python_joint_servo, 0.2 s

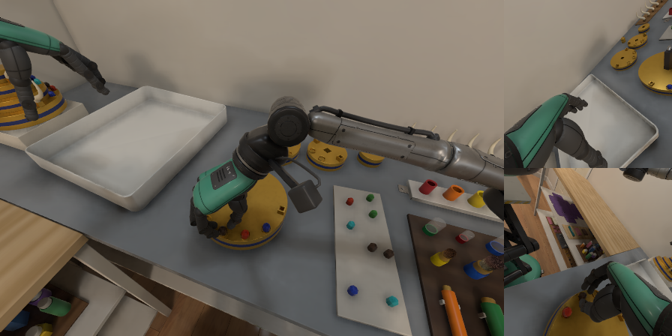R joints 90 37 -77 116 98 -65 -29, 388 35 66, 0 0 -100, -23 97 0, 15, tips 15 32 124, 24 62 125, 6 62 125, -10 40 62, -22 40 56. L joints 124 71 -90 96 106 -71 -12, 563 303 223, 0 0 -100, -79 61 0, 96, tips 15 12 123, 21 -106 124, 4 -106 125, -13 -107 122, -28 -104 102. Torso joints 148. Base. Head -3 31. Camera 200 -5 406, 70 -4 -71, -5 -100 1
right.servo_j([1.571, 0.647, -1.347, 2.031, 1.711, -1.142, -0.501])
right.gripper.move(0.015)
right.move_thumb(0.015, 0.032, 0.124)
right.move_index(0.024, 0.062, 0.125)
right.move_middle(0.006, 0.062, 0.125)
right.move_ring(-0.010, 0.040, 0.062)
right.move_little(-0.022, 0.040, 0.056)
left.servo_j([2.163, 1.247, -1.566, 1.675, 1.847, -1.247, -0.205])
left.gripper.move(0.096)
left.move_thumb(0.015, 0.012, 0.123)
left.move_index(0.021, -0.106, 0.124)
left.move_middle(0.004, -0.106, 0.125)
left.move_ring(-0.013, -0.107, 0.122)
left.move_little(-0.028, -0.104, 0.102)
torso.move(0.148)
base.move(0.000, 0.000, 0.000)
head.move(-0.052, 0.540)

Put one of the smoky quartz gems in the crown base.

right.servo_j([1.592, 0.652, -1.358, 2.031, 1.728, -1.136, -0.503])
right.gripper.move(0.008)
right.move_thumb(0.015, 0.035, 0.125)
right.move_index(0.024, 0.058, 0.126)
right.move_middle(0.006, 0.058, 0.126)
right.move_ring(-0.010, 0.040, 0.066)
right.move_little(-0.021, 0.040, 0.059)
left.servo_j([2.162, 1.246, -1.567, 1.675, 1.847, -1.246, -0.205])
